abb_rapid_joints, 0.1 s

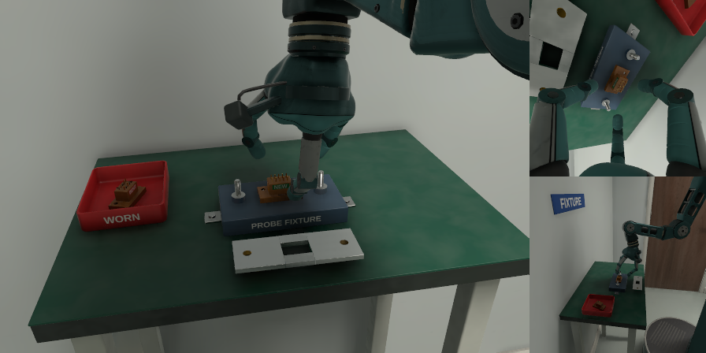R joints -43 11 89 11 -114 16, 352 284 80, 29 29 -91, 82 42 39, 70, tips 0 -42 152, 37 21 153, -39 23 153. Torso joints 803. Base. Camera -102 129 326, 81 34 -48, 37 -93 -4
MoveAbsJ [-43.2,10.5,89.4,11.1,-114.4,15.6], vmax, fine, tool0;
g_MoveTo 70.0;
Set_thumb [0.0,-42.1,152.4];
Set_index [36.8,21.2,152.8];
Set_middle [-39.3,22.7,152.6];
Set_torso [802.7];
Set_base [0.0,0.0,0.0];

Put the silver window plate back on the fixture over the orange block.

MoveAbsJ [-46.0,3.3,98.9,-3.2,-114.0,-8.4], vmax, fine, tool0;
g_MoveTo 68.8;
Set_thumb [0.0,-42.2,152.4];
Set_index [36.9,21.4,152.7];
Set_middle [-36.7,21.5,152.9];
